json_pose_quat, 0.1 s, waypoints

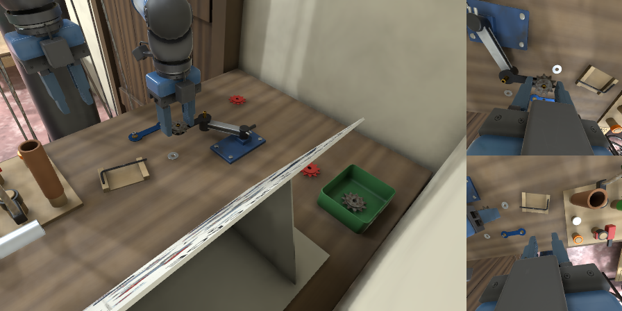R 303 -70 977, 9 6 -99, 1 -100 -6, 31. L 368 97 886, 0 0 -100, 0 -100 0, 47. Base. Camera 808 -184 1276, -51 53 -68, 68 73 6
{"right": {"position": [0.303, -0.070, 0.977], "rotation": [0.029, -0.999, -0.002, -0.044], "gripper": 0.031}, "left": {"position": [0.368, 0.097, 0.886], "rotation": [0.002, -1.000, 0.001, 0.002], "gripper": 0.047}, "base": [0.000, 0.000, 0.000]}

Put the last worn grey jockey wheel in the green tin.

{"right": {"rotation": [0.037, -0.998, -0.004, -0.045]}, "left": {"position": [0.369, 0.097, 0.904], "rotation": [0.000, -1.000, 0.001, -0.001], "gripper": 0.037}, "base": [0.000, 0.000, -0.001]}
